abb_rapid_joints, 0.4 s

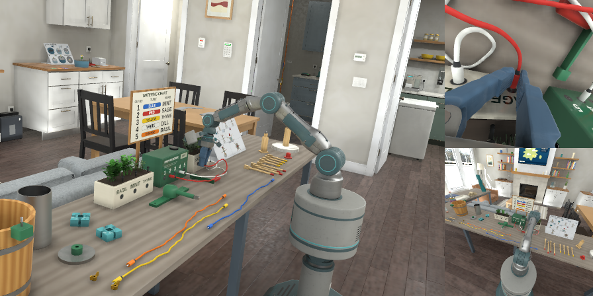R joints 1 50 71 12 58 -9, 720 36 49, 4 17 -98, -4 98 17, 10. Torso joints 57. Base. Camera -353 2008 743, 42 -87 -25, -88 -46 11
MoveAbsJ [0.6,50.0,70.8,11.6,57.6,-8.9], vmax, fine, tool0;
g_MoveTo 10.0;
Set_torso [57.0];
Set_base [0.0,0.0,0.0];

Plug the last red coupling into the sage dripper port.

MoveAbsJ [0.5,51.9,67.0,11.4,59.2,-8.4], vmax, fine, tool0;
g_MoveTo 0.0;
Set_base [-0.2,0.0,0.0];
